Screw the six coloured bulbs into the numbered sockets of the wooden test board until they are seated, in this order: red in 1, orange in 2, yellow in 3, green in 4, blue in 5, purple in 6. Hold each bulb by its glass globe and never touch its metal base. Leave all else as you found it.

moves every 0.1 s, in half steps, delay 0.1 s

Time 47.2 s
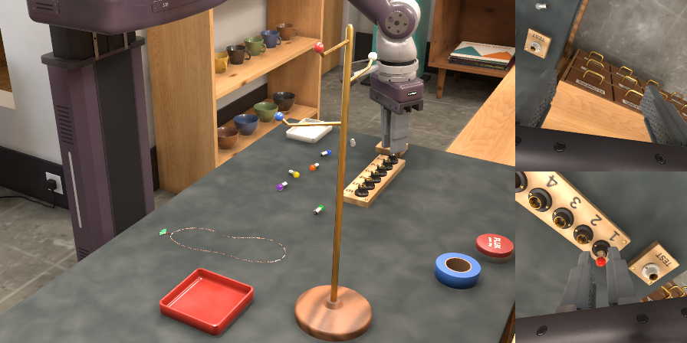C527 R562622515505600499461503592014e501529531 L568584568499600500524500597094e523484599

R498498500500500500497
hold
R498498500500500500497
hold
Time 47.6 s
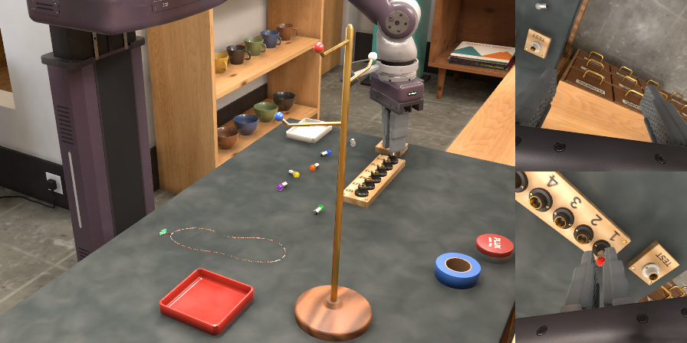C527 R563622515505600499461503592010e501529531 L568584568499600500524500597094e523484599

hold
R496498501500508500500
R496498501502550498500
R496498501504594497496
R496498503506618499508
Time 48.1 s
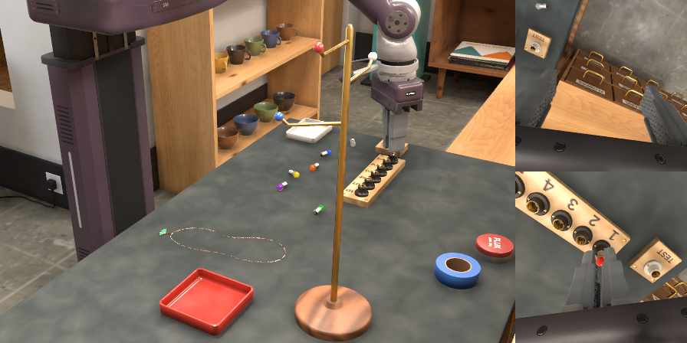C527 R563622515506600498484503599009e501529531 L568584568499600500524500597094e523484599

R496498503508622499500
R496498503508622497500
R496498503508620497500
R498498502508622497500
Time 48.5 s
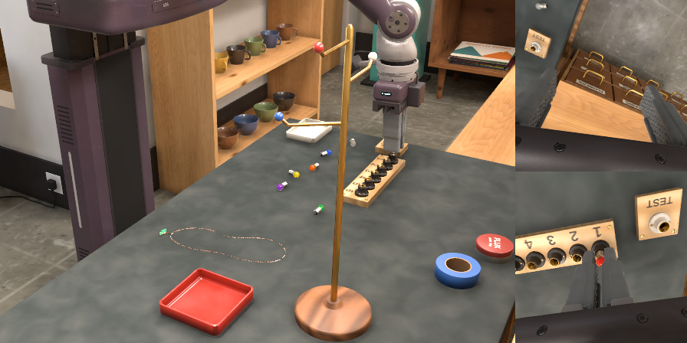C527 R562622515505600498558499581010e501529531 L568584568499600500524500597094e523483599

R498498502506620497500
R498498502506620497500
R498498502508622497500
R498498502508620497500
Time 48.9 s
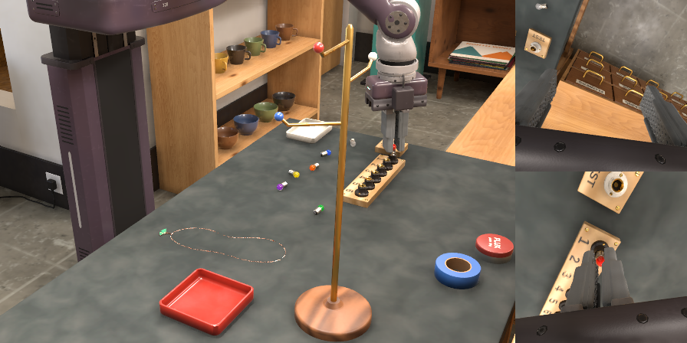C527 R562622515505600498600495494010e501529531 L568584568499600500524500597094e523483599

R499498504506620497500
R499498504506622497500
R500498502506622497500
R500498502506620497500
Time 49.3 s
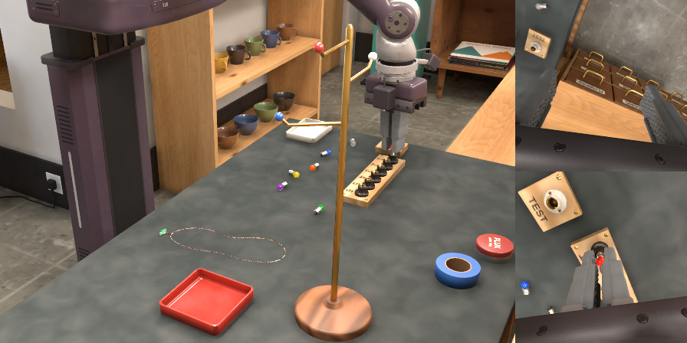C527 R562622515505600498558496418010e501530531 L568584568499600500524500597094e523484599

R500498502506612497510
R500498502504572497505
R498498502502520498500
R498498500498454500500
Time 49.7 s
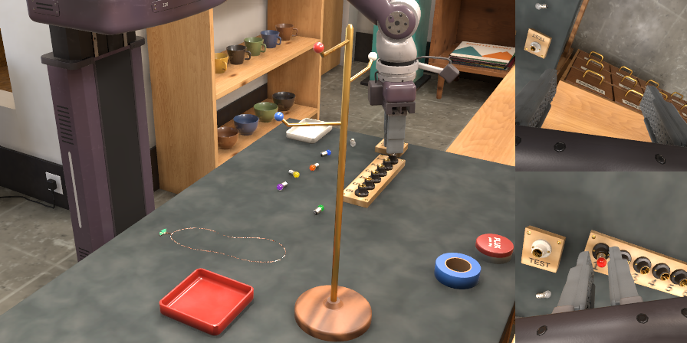C527 R562622515505600499498499400016e501530531 L568584568499600500524500597094e523484599

R498496500494404501500
R496496501494382501500
R496498501494378503500
R498498500494378503500
